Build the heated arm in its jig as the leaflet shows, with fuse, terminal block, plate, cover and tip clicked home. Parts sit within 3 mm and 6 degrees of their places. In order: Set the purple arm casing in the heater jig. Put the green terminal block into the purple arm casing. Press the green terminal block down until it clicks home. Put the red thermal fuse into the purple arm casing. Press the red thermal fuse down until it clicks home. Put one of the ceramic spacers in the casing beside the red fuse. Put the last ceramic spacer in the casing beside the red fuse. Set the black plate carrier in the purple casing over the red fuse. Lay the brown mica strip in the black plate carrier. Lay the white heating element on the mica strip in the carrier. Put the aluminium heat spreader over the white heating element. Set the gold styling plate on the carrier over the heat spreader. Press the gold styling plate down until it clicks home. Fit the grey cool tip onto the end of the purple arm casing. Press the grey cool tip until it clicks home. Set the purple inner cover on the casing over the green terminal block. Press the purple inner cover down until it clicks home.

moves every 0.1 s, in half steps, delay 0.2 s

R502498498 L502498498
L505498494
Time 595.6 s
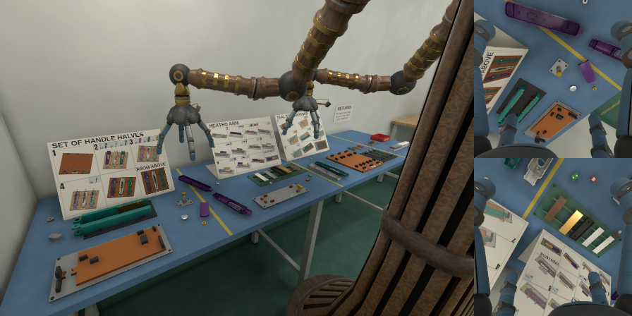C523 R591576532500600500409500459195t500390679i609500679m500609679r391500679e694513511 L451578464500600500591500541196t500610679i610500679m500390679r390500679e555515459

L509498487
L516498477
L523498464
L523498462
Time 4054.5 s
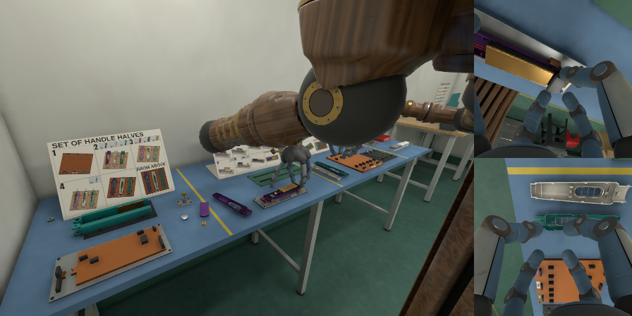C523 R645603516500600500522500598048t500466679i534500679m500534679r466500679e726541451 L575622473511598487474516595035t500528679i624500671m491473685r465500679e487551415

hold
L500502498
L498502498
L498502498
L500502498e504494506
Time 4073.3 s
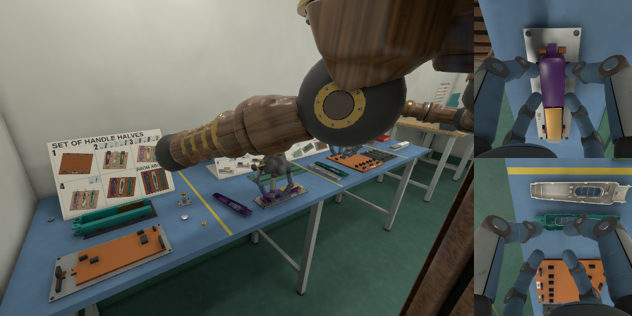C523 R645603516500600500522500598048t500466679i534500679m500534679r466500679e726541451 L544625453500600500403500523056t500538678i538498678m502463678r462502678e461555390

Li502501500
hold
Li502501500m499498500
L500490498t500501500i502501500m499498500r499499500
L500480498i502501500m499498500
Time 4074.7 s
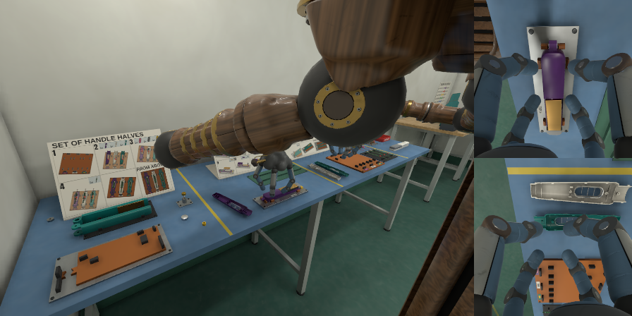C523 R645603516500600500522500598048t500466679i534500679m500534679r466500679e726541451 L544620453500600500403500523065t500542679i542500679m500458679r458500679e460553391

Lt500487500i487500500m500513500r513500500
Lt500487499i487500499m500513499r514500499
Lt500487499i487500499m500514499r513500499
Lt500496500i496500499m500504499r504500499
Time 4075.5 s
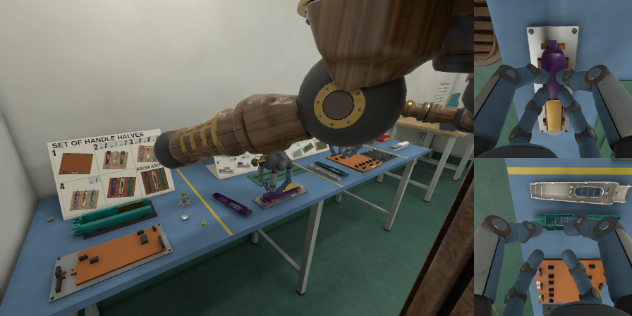C523 R645603516500600500522500598048t500466679i534500679m500534679r466500679e726541451 L544620453500600500403500523011t500516676i515500675m500485675r485500675e460553391

Lt500496498i494500497m500507497r506500497
L500500498t500481488i473500482m500527482r527500482
L500504498t500501501i500500501m500499501r500500501
L500508498
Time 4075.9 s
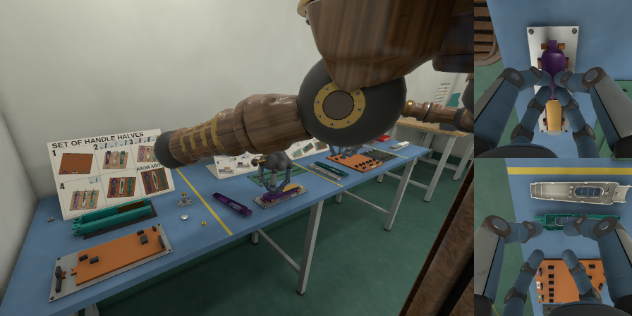C523 R645603516500600500522500598048t500466679i534500679m500534679r466500679e726541451 L544620453500600500403500523001t500511675i511500674m500490674r489500674e461553391

L498510496m500494504
L498510496t500502501
L500512498r499500500
L500516498m500499500
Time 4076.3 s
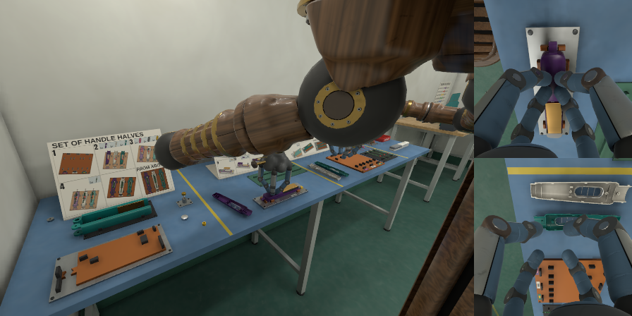C523 R645603516500600500522500598048t500466679i534500679m500534679r466500679e726541451 L544622453500600500403500523013t500516679i516500679m500484679r484500679e461554390

L500522498
L500528498r498500501
L500532498m500499501
L500536498t500501501i501501501m500499501
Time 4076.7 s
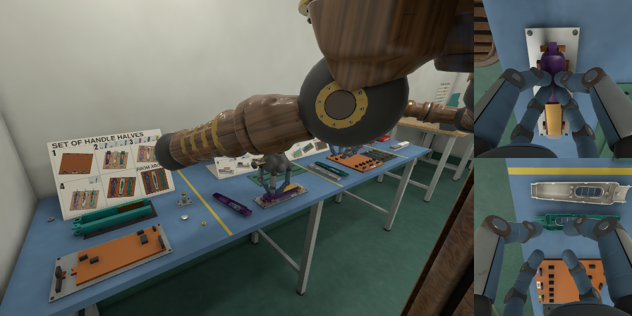C523 R645603516500600500522500598048t500466679i534500679m500534679r466500679e726541451 L544622453500600500403500523013t500516678i516499678m500484678r484500678e461555390

hold
hold
L500528498t500509501i508501501m500491501r490501501
L500520498t500516501i516501501m500484501r483501501
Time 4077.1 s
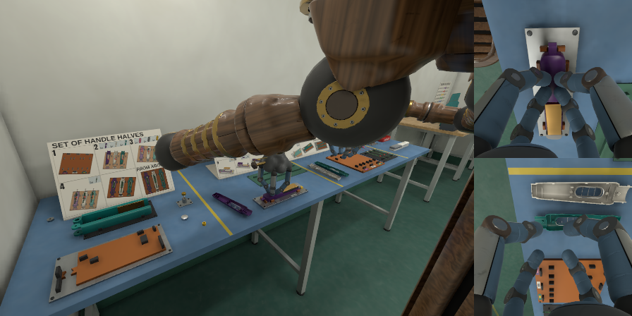C523 R645603516500600500522500598048t500466679i534500679m500534679r466500679e725541451 L544622453500600500403500523013t500516678i516499678m500484678r484500678e461555390

L500502498t500525501i524501501m500475501r474501501
L500484496t500532503i532501502m500467502r467501502
L502478496t500526502i527501501m500473501r472500501
L502478496t500505501i507500501m500494501r494500501
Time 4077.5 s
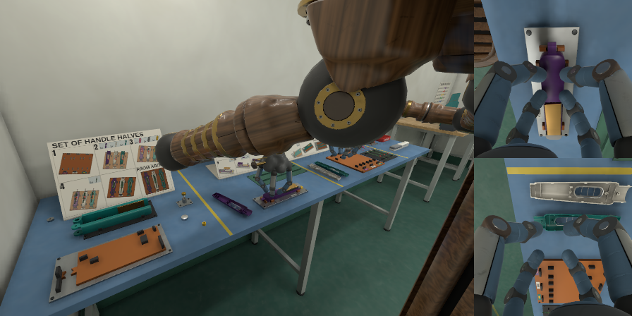C523 R645603517500600500522500598048t500466679i534500679m500534679r466500679e726541451 L544622453500600500403500523058t500540678i537500678m500462678r462501678e461555390

L500486496t500493500i495499501m500506501r506499501
Lt500490500r510499501
Li494500500m500506500
Lr503500500
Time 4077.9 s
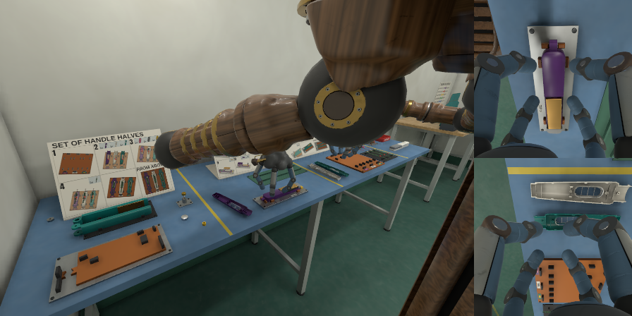C523 R645603516500600500522500598048t500466679i534500679m500534679r466500679e726541451 L544619453500600500403500523065t500542679i543500679m500457679r457500679e461553391

hold
L500492496i499500500
L496482494
L483470489
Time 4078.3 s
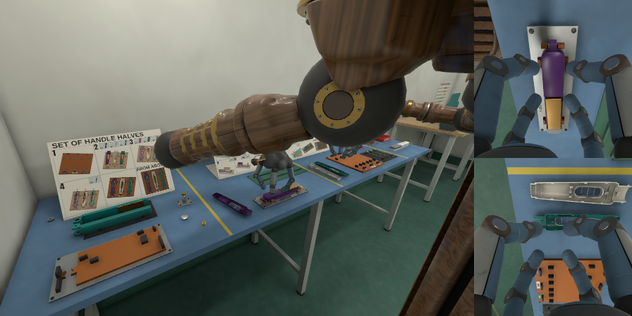C523 R645603516500600500522500598048t500466679i534500679m500534679r466500679e726541451 L544618453500600500403500523061t500540679i540500679m500460679r460500679e460553391

L470462478e477476484
L451456466
L436452459
L432452455
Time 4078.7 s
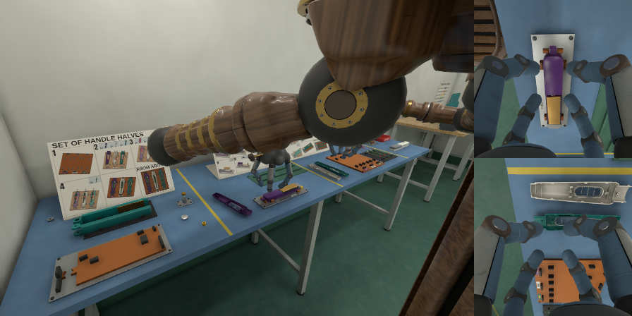C523 R645603516500600500522500598048t500466679i534500679m500534679r466500679e726541451 L536609448500600500403500523061t500540679i540500679m500460679r460500679e455549386

L434456455
L443464460
L453470470e467458463
L468480478e472446478
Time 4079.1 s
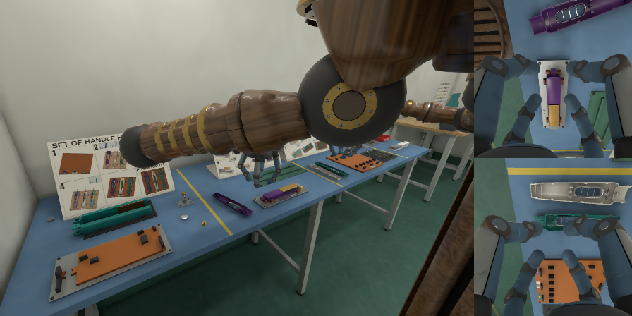C523 R645603516500600500522500598048t500466679i534500679m500534679r466500679e726541451 L524601440501600501403500523061t500540679i540500679m500460679r460500679e445545372

L481488486e483454491
L491494493
hold
hold
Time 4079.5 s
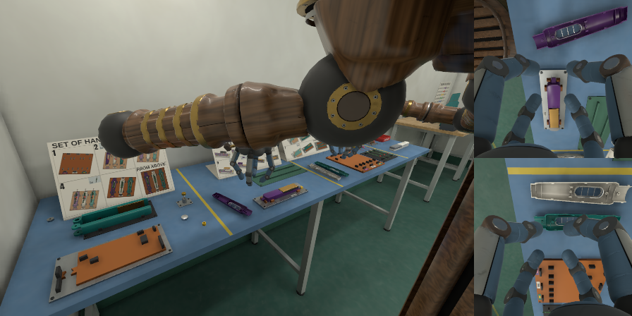C523 R645603516500600500522500598048t500466679i534500679m500534679r466500679e726541451 L519598437500600500403500523061t500540679i540500679m500460679r460500679e440536369

hold
hold
hold
hold
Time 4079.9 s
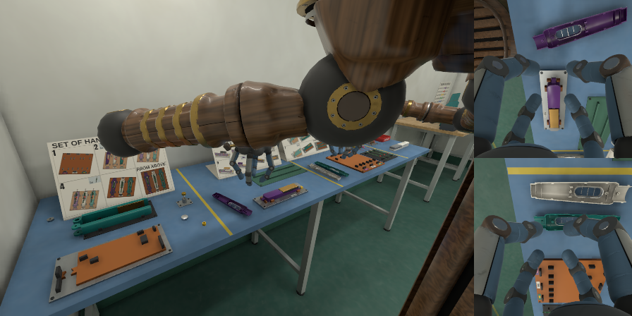C523 R645603516500600500522500598048t500466679i534500679m500534679r466500679e726541451 L519598437500600500403500523061t500540679i540500679m500460679r460500679e440536369

hold
hold
hold
hold
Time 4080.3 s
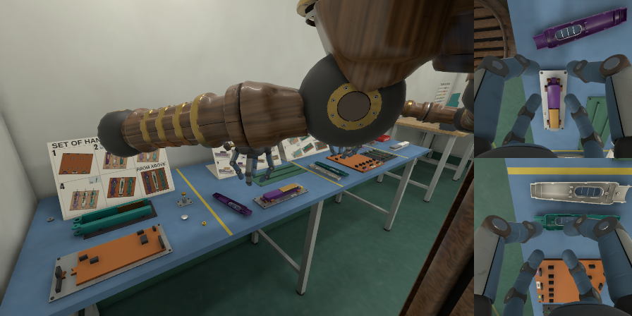C523 R645603516500600500522500598048t500466679i534500679m500534679r466500679e726541451 L519598437500600500403500523061t500540679i540500679m500460679r460500679e440536369

done
